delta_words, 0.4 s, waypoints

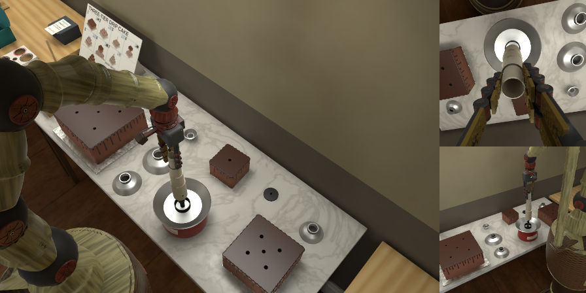R -156 962 671, 0 100 1, -62 -1 78, 31. Base. Camera 1356, -1 80 60, 100 2 0

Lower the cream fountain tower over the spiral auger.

R down 56 near 1 tipaway 0 close 9 B500500500
